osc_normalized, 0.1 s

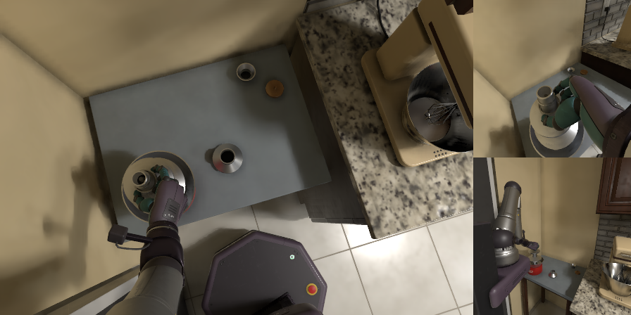R 513 64 1045, 64 30 -71, 42 -91 0, 30, tips 15 16 124, 15 77 125, 6 45 63, -10 43 56, -22 42 50. Base. Camera 345 -60 1803, 15 -9 -98, -52 -85 0

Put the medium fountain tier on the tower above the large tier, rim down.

[0.001, -0.003, -0.017, 0.000, 0.000, 0.000, 0.68, 0.000, 0.000, 0.000, 0.000, 0.000, 0.000, 0.000, 0.000, 0.000, 0.000, 0.000, 0.000, 0.000, 0.000, 0.000, 0.000, 0.000, 0.000]
